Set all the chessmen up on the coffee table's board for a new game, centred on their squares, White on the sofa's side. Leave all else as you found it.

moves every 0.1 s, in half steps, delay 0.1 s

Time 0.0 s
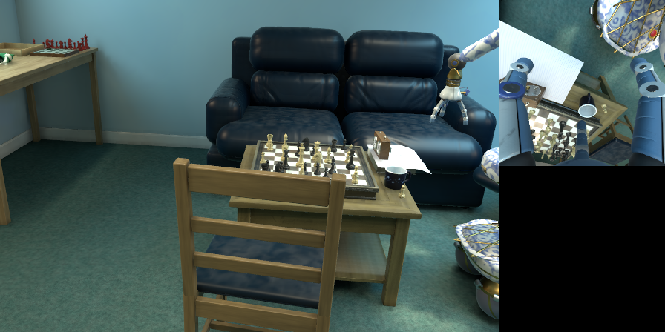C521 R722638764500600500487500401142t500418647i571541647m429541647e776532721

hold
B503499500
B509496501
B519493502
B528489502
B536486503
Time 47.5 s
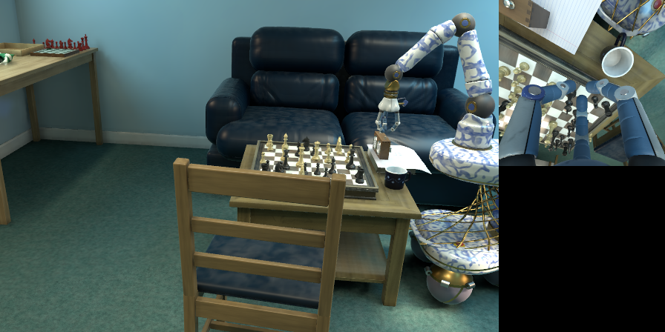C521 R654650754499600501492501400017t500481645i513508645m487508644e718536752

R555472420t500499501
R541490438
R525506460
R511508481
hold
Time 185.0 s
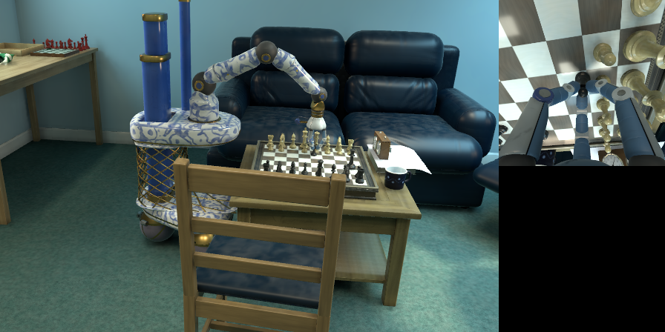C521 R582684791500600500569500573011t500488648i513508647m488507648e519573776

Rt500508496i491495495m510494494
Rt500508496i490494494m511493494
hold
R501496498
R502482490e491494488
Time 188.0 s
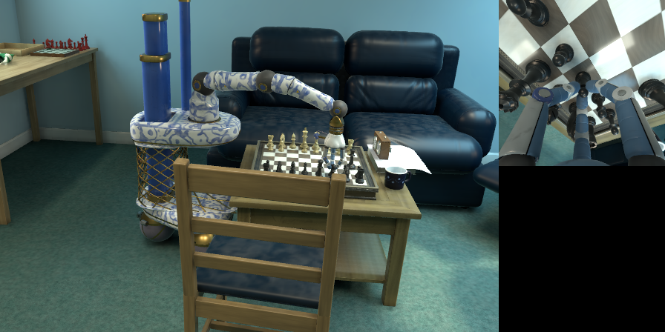C521 R593684727500600500593500537011t500488647i514508647m488507647e520601756

Rt500498500i502501500m498501500
Rt500492500i505503500m495503500
Rt500491500i507504500m494503500
Rt500494500i504503500m496502500
Rt500499500i499500500m499500500
R501486503501500498500t500496500i503502500m496502500
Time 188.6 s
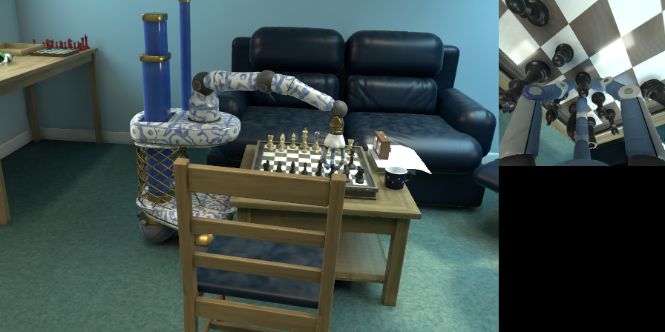C521 R593684727500600500593500537027t500479647i520512647m482510647e520601756

R506466506t500494500i504502500m494503500
R520444520498504495500
R541432540497506490500
R555432554497508486500
R565440562497510484500
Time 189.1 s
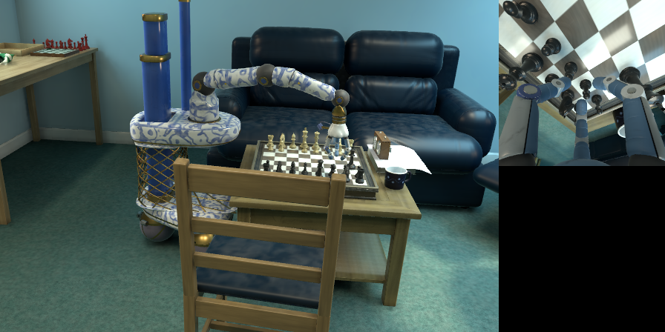C521 R599672733505600499594496534037t500473647i523514647m477513647e520595758

R570446566496510482500
R571452568496510482500
R560468558497510484500
R544490544498506487500
R525502524
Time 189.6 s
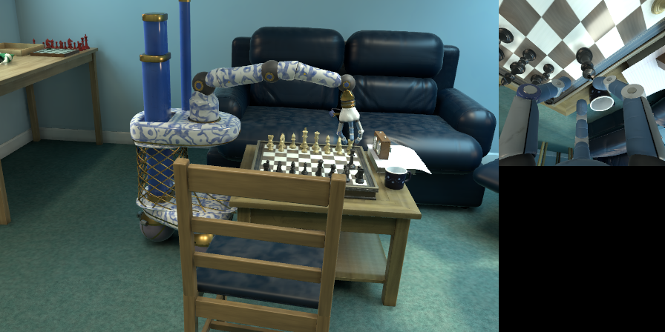C521 R616661749519598494595483526038t500473647i523514647m477513647e525593770

R512502509501502496500
hold
R500498500500500500500
hold
hold
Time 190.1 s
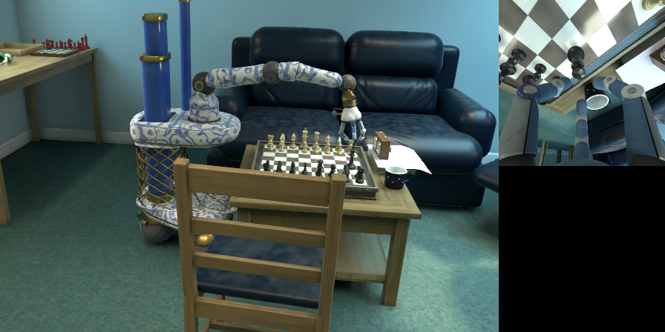C521 R619661752521598494595481525038t500473647i523514647m477513647e526594772

hold
hold
R498516499
R499534497
R499548497
R501550498
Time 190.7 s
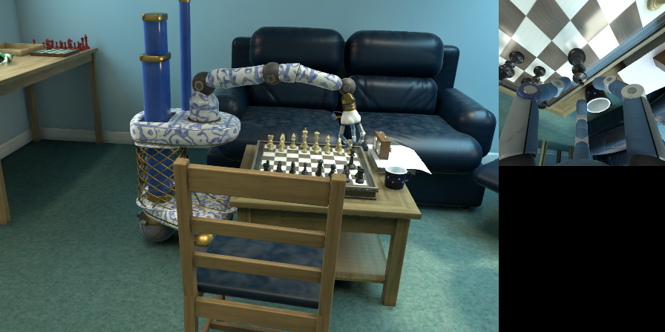C521 R619666751521598494595481525038t500473647i523514647m477513647e526595772

R500542500
R500532500t500504500i498498500m504498500
R499520502t500506500i496497500m506497500
R500512500t500506500
Rt500506499i495498500m506497499
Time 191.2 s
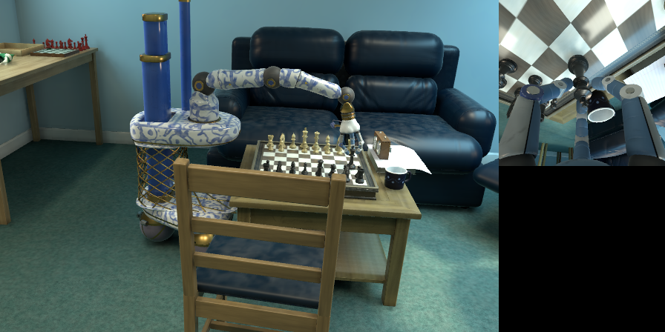C521 R619675751521598494595481525030t500477647i521512647m480511647e527599771

Rt500506500i495498500m506497500
Rt500506500i495498500m505497500
Rt500505500i495497500m505497500
Ri495497500
Rt500503498i496498498m505497497
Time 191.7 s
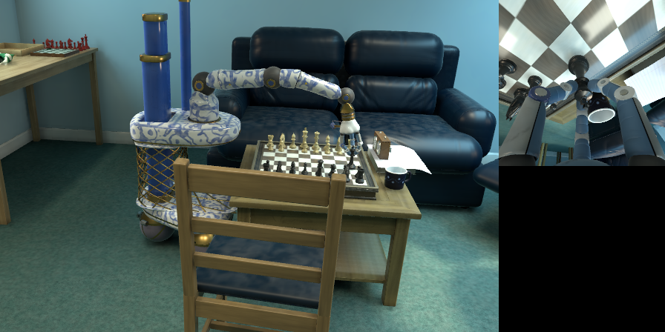C521 R619675751521598494595481525017t500485647i516509647m486508648e527600771

Rt500506497i493495496m509495495
Rt500508496i490494494m511494494
R500496500
R496482499m509495495e493486491
R489464494i491495495
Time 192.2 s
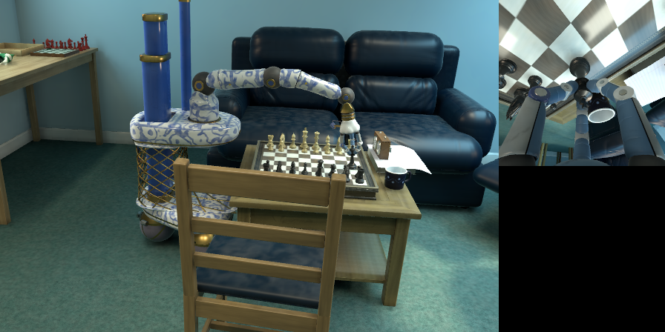C521 R619675751521598494595481525014t500485647i515508646m488507646e527600771

R468448478
R446442466500498500500
R429440455500496500500
R422446452500496500500
R420450450502496501500
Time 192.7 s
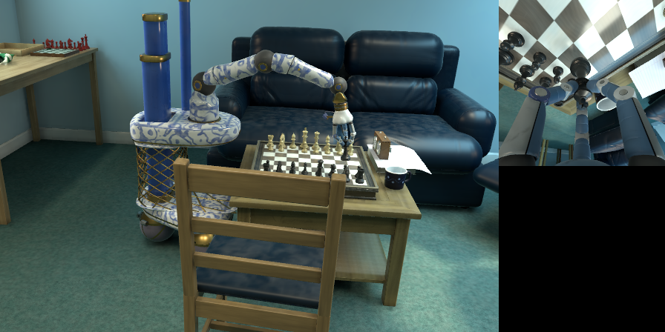C521 R607661743522597494594480527014t500485647i515508646m488507646e517581763

R418450449501496503500
R420450450501496503500
R421450448500496500500m507495496
R419452447500496500500
R418454449501496503500
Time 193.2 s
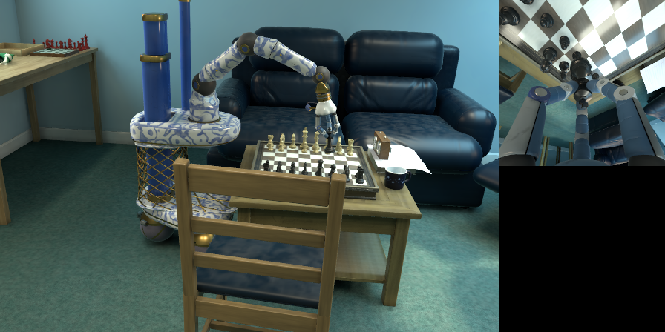C521 R585648730523597495593480530014t500485647i514508646m488507646e499562756

R419466447501496503500
R419484447e438476477
R431524456500496500500
R450564467
R475590482501498503500
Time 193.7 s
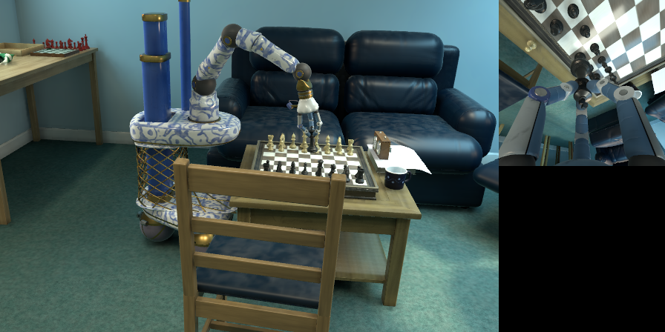C521 R565647717523597496592480533014t500485647i514508646m488507646e483554751

R491594495
R499580502
R498558499
R500530500
hold
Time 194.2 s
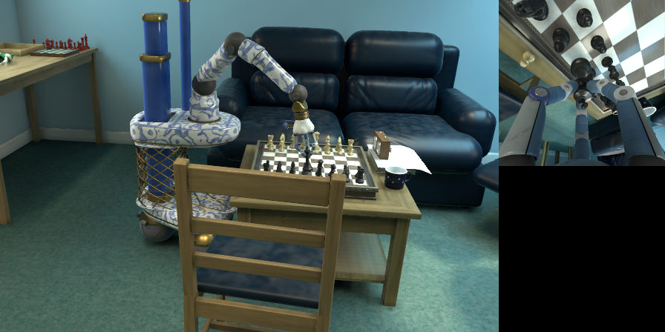C521 R563667716522598496592481534014t500485647i514508646m488507646e486561745

hold
hold
hold
R502516501499500508500
R504534499498500516500
R506538500499500515500
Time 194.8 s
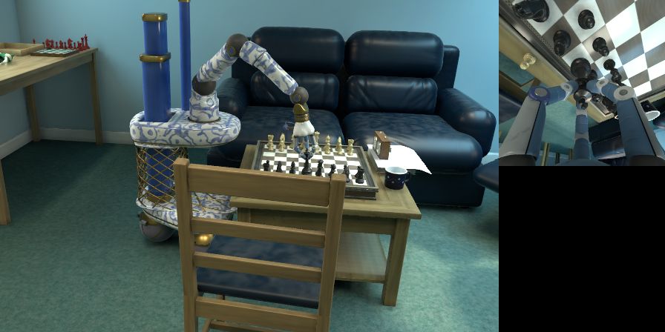C521 R563670716518598496593485534014t500485647i514508646m488507646e488563745

R502532501501500509500t500506497i494496497m506496497
R500520500501500504500t500502499i498498499m502499499
R500512500t500499500i501500500m499500500
Rt500499500i501501500m499501500
Rt500498500i501501500m498501500
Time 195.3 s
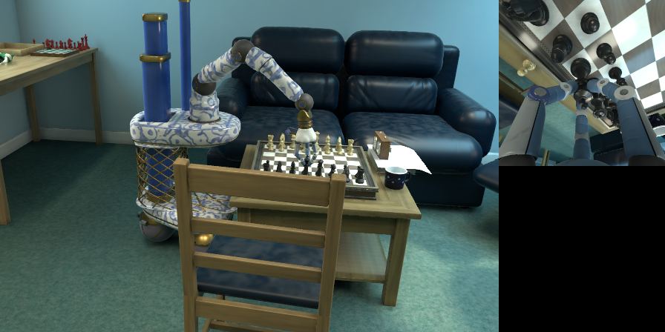C521 R564676716512599496594490534016t500484647i515509646m487507647e494569745

Rt500497500i502501500m498501500
Rt500494500i505503500m495503500
Rt500490500i508505500m491505500
Ri506503500m492505500
hold
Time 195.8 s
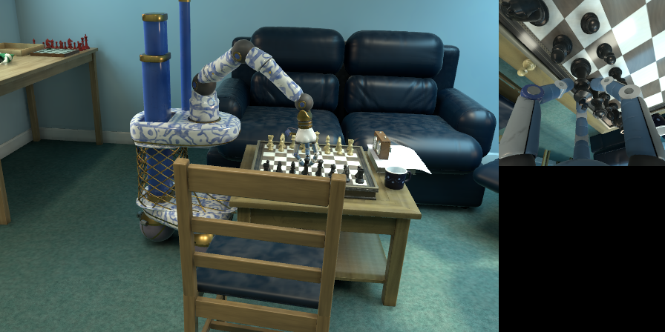C521 R564676716512599496594490534032t500476647i521513646m480511646e494569745

R500488500
R500468500t500501500m501500500
R496446492499494502500t500505500i496498500m504498500
R489428483499484504500
R476448466498470506500t500504500i496498500m504498500
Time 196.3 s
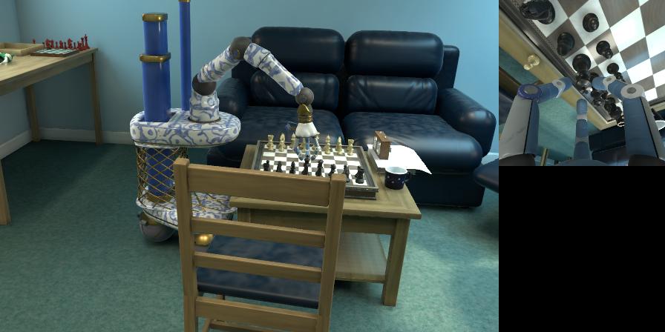C521 R563668715511599496593491537033t500476647i522512646m479512647e492566746

R463488448497452508500t500503499i497499499m503498499
R459524438499442508500t500506498i493496497m507496497
R457536436499440508500t500501500i499499500m502499500
R457542436499440508500t500503499i496498499m504498499
R457548437499442508500t500497501i502501502m497502502
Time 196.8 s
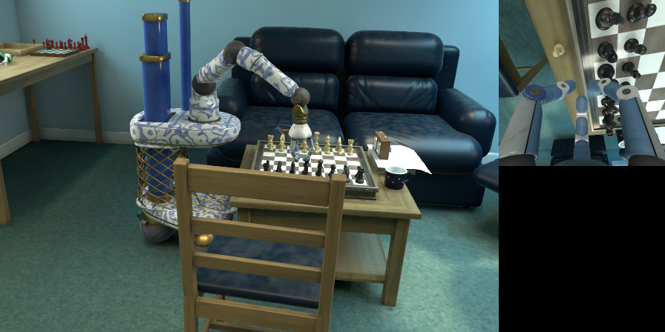C521 R553668701506600498567497574021t500481646i516509645m484509645e486569738

R462558446499448508500t500498501
R468572454500456506500
R479574469501470504500
R489564483499484502500e501548479
R498542495
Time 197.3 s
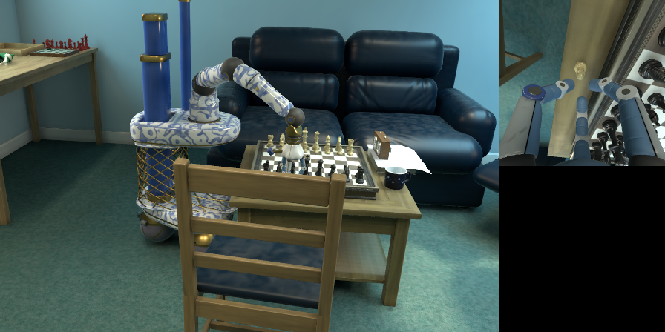C521 R545685689500600501534500594025t500479647i517510647m482511647e484584729

hold
R500502500
hold
hold
R502508501
R502522501
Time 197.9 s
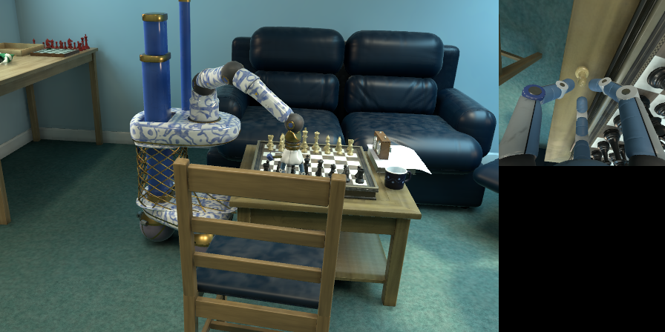C521 R544689689500600500533500594025t500479647i517510647m482511647e484588727

R502530501
R499530502t500501500i499500500m501499500
R499522502t500505500i496497500m505497500
R500514500t500505500
Rt500505500i495497500m505497500
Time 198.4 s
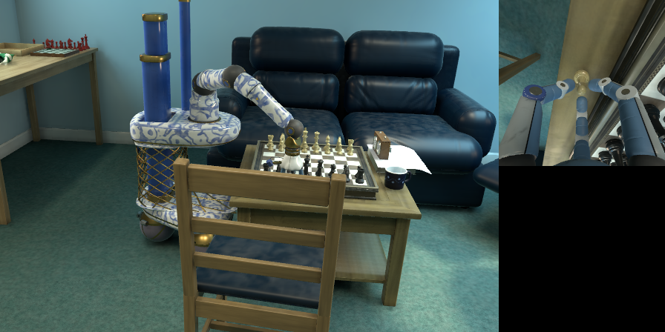C521 R544696689500600500533500594023t500481647i516510647m483510647e485592727

R500502500t500505500i495497500m505497500
Rt500505500i495497500m505497500
Rt500501500i499500500m505497500
Rt500503498i495497497m505497497
Rt500507496i491495494m509495494
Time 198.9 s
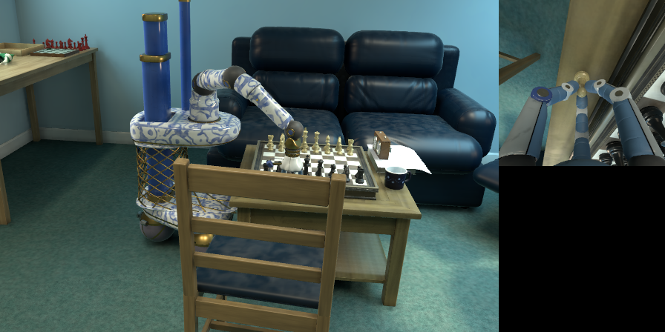C521 R545697689500600500533500594011t500486648i512507648m488507648e486592727

Ri490495494
Rt500506497i493496496m507496496
hold
R500486500m507496496
R499466502i493495496
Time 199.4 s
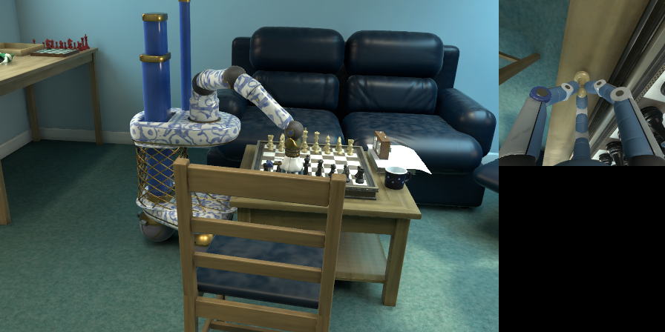C521 R544697689500600500533500594010t500487646i511506646m489506647e486592727

R500438506i492495496
R502412513m508495495
R503398527t500506497
R505396540502498501500t500507497i491495495m509495495
R507408558i490494495
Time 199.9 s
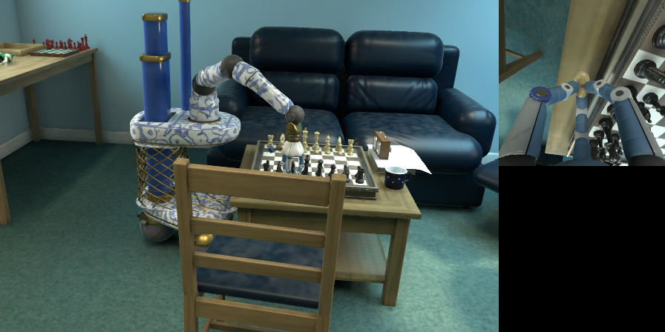C521 R545679692500600499533500594010t500487646i511506646m489506647e483580730

R509422576502498501500
R510440591
R510458601502498501500i491494495e493446542
R513476611e498456540
R512490613502496501500e505462538
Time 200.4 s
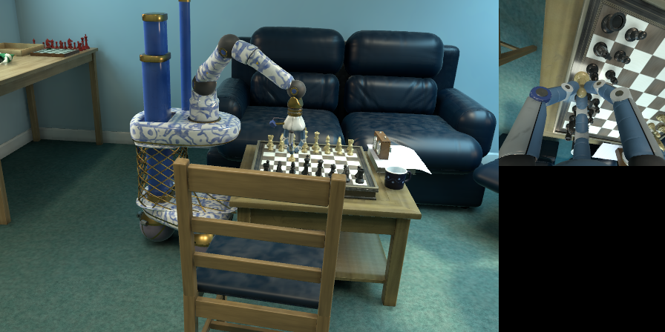C521 R547660712500600500531500595010t500487646i511506647m489506647e480562741

R512502613e514470539
R513510611e519478537
R513518611500498500500e523484536
R511522610500496500500e526490533
R512524608
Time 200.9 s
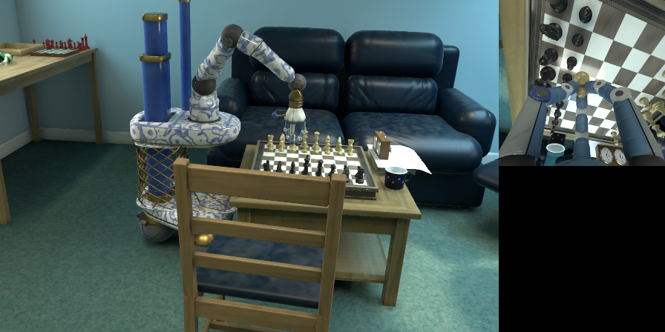C521 R551661742500600500529500596010t500487646i511506647m489506647e483554751

R512524608502498501500
R512526608502498501500
R512526608502498501500
R512526608502498501500
R512526608500496500500
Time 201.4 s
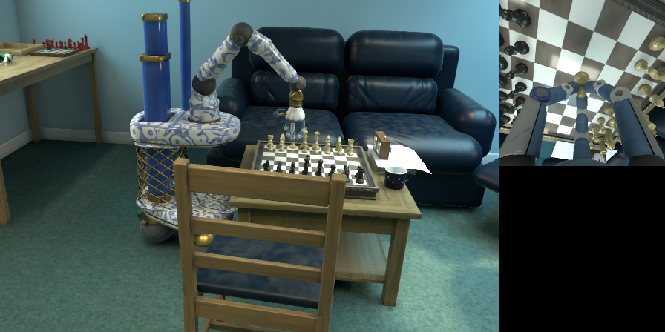C521 R554668771500600500527500596010t500487646i511506647m489506647e493553762

R514526609
R512526607
R510530589503498499500
R505532562
R503524533
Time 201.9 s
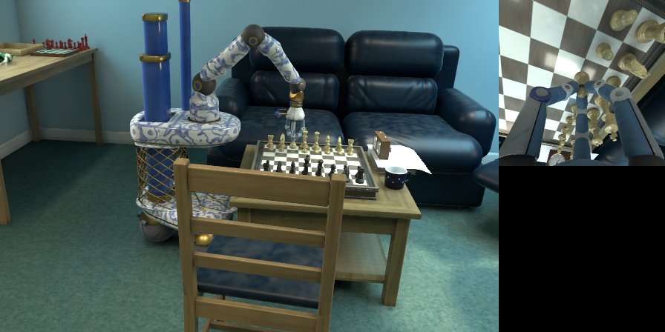C521 R558676799500600500525500597010t500487646i511506647m489506647e505556774

R502512513
hold
hold
hold
hold
hold
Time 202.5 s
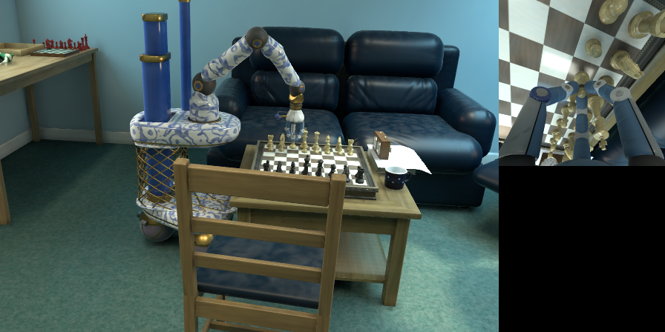C521 R558679803500600500525500597010t500487646i511506647m489506647e507558776

hold
R501498498
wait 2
R500502500500498500500
R499510502500492500500
R499520502500486500500t500508496i491493495
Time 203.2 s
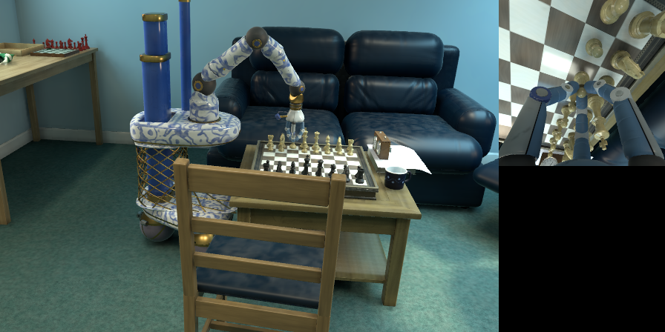C521 R558679803500600500524500597010t500487646i511506647m489506647e507558776

R499522502500488500500
R499520502500492500500t500506497i493495496m507496496
R500514500t500502499i498498499m502499499
R500510500t500499500i500501500m499500500
Rt500499500i501501500m499501500
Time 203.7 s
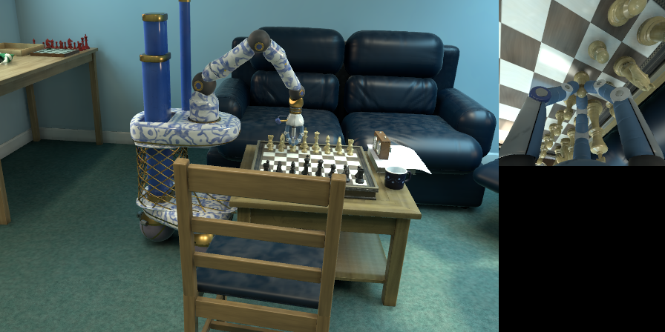C521 R558684803500600500516500599011t500486647i512506647m489506647e510561776

Rt500498500i502501500m498501500
Rt500498500i502501500m498501500
Rt500494500i505503500m494503500
Rt500494500i505503500
Rt500496500
R500496500t500499500
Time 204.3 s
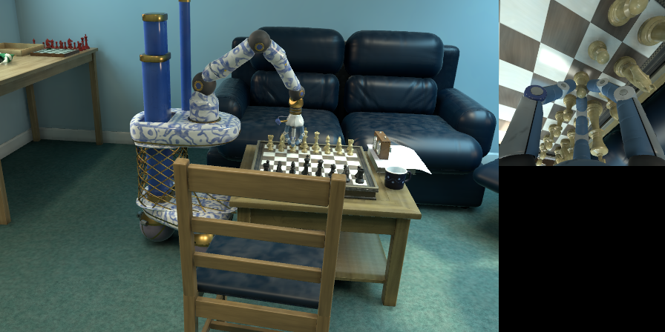C521 R558685803500600500516500599022t500480647i516509647m484509647e510562776

R498478499
R494456500e476476491
R484428498e457458491
R474408497t500498500i502501500m498502500e437442496
R458398498t500492500i507504500m493504500e423434502
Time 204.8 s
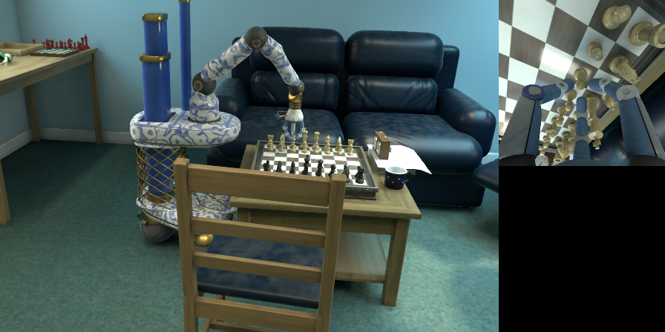C521 R557676803500600500516500599026t500479647i518510647m482510647e505556775

R448400496499500502500t500487500i511507500m488507500e412434508
R440402495t500484500i515509500m485509500e405438516
R437410496t500485500i514508500m486508500
R446434497
R458460498
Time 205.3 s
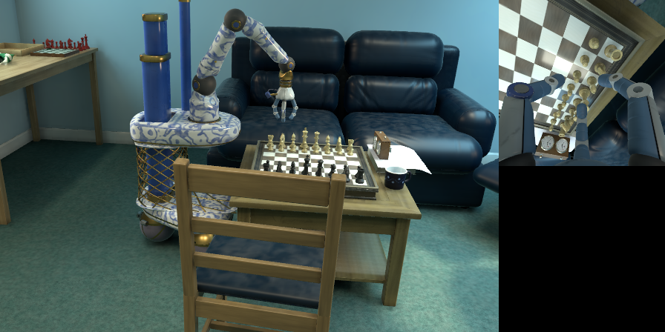C521 R543650802501600500516500599061t500461647i533519647m467519647e481539779

R477482498
hold
hold
R500500500
hold
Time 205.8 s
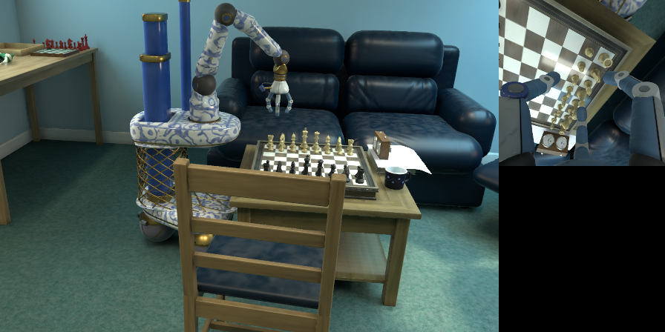C521 R537645802500600500516500599071t500456647i538522647m462522647e473536782

hold
hold
hold
hold
hold
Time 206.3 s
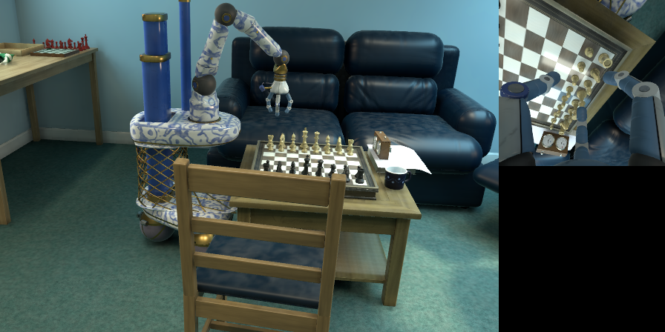C521 R537645802500600500516500599071t500456647i538522647m462522647e473536782

hold
hold
hold
hold
hold
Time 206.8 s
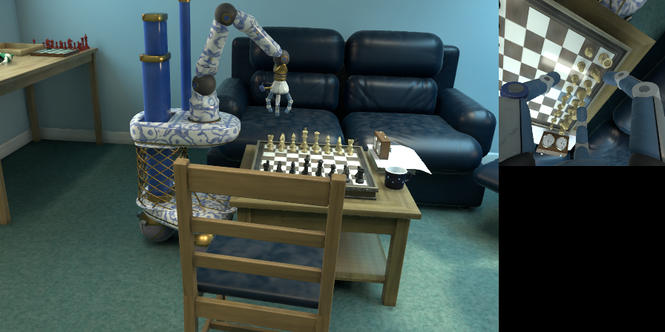C521 R537645802500600500516500599071t500456647i538522647m462522647e473536782

done
